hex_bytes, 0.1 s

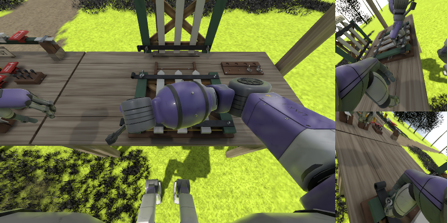R -140 419 194, -1 100 -1, -59 0 81, 16, tips 12 25 124, 15 68 125, 6 43 74, -10 40 66. L -429 340 174, 0 100 0, -87 0 -50, 36, tips 15 -21 124, 24 -72 126, 6 -72 125, -10 -40 66. Base. Head 0 60. Camera 1331, 0 87 50, 100 0 0

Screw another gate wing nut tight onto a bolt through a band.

80080080080080183DFC78008008008008008008008008008008008008008008008008008009FB800800800800800800800800800800800800800800800800800
